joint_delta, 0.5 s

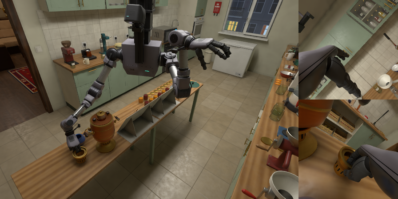R joints 23 23 49 62 -60 -77, 518 -395 77, 3 3 -100, 70 72 5, 3, tips 15 38 123, 21 57 124, 5 54 124, -12 41 58, -27 38 53. L joints 72 17 118 137 110 164, 511 433 867, 27 67 -69, -50 -51 -69, 96, tips 15 12 123, 26 -105 124, 5 -106 125, -16 -106 122, -40 -102 103. Torso joints 609. Base. Camera 1244 251 1117, -82 -12 -55, -17 99 4

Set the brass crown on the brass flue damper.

R480508556495484537497t502519492i499489496m500493496r500501498l500501498 B500500500
